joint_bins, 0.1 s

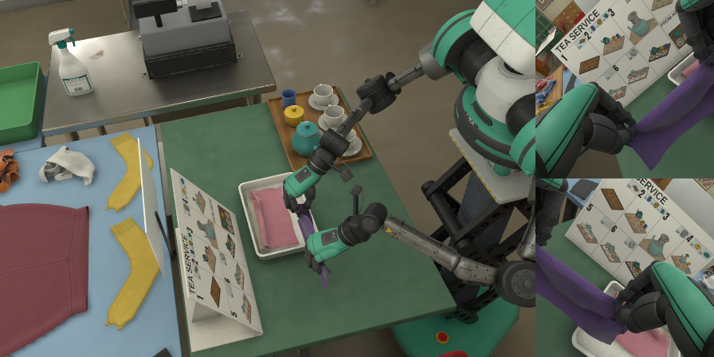R joints 46 22 -51 96 23 -73 44, 553 -17 168, 7 9 -99, 98 18 8, 0, tips 16 36 124, 21 50 125, 3 47 125, -13 47 122, -28 49 109. L joints 43 43 -47 104 35 -66 39, 549 146 170, 8 -7 -99, -98 17 -9, 0, tips 17 -36 124, 22 -50 125, 4 -45 125, -12 -47 121, -28 -49 109. Torso joints 342. Base. Camera 759 861 1282, -10 -67 -73, -97 22 -7

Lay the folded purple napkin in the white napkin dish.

127 133 131 129 132 130 125 0 128 128 128 128 128 128 128 128 128 128 128 128 128 128 128 130 122 126 125 124 126 130 0 128 128 128 128 128 128 128 128 128 128 128 128 128 128 128 128 128 128 128
